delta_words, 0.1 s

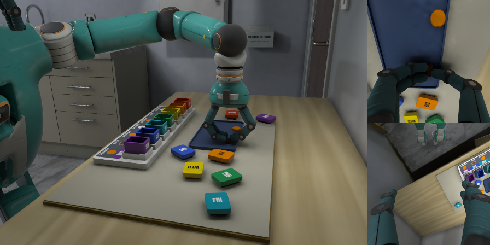R -320 3 468, 0 100 0, 68 0 73, 126, tips 0 -75 146, 12 74 147, -12 74 147. L 99 291 692, 0 100 -1, 96 0 -30, 6, tips 0 13 129, 12 -10 131, -12 -9 131. Base. Camera 310, -1 33 94, 100 3 0

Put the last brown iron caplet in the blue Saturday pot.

R right 0 L up 19 close 6t500496498i500504499m500505498
